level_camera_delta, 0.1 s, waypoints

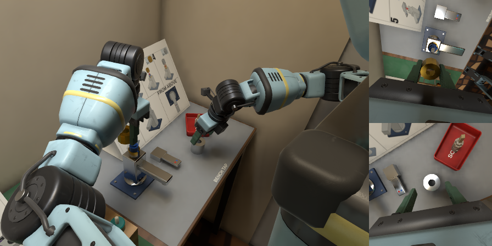R 110 574 659, -24 94 24, 72 1 70, 72. L -112 448 497, -3 100 2, 85 4 -53, 41. Base. Camera 654, 5 62 78, 100 -9 0

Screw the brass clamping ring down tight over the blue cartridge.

R504504501501501501500 L509508516499497498490 B500500500
